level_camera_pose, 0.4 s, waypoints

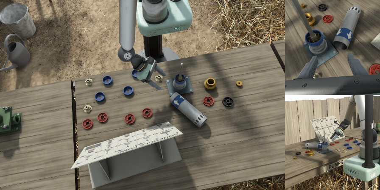R 10 1021 587, 66 71 -25, -35 0 -94, 70. Base. Camera 1124, -7 89 45, 100 8 0
R502755397566571475465500406070 B500500500

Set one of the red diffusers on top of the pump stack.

R484767367566571475465500406070
